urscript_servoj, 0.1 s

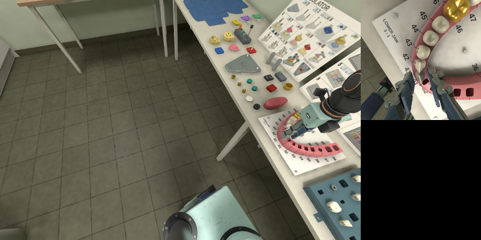R joints -2 29 26 109 -17 46 -27, 454 183 72, 0 0 -100, 90 -43 0, 27. Torso joints 346. Base. Camera -47 193 615, 24 43 -87, 87 -49 0
servoj([-0.0353, 0.5076, 0.4595, 1.8960, -0.2986, 0.8089, -0.4692])
rq_move(206)
set_torso([0.346])
set_base([0.000, 0.000, 0.0000])

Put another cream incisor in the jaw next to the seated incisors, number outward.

servoj([-0.0230, 0.4746, 0.4739, 1.8828, -0.2772, 0.8521, -0.4858])
set_base([0.000, 0.000, -0.0002])
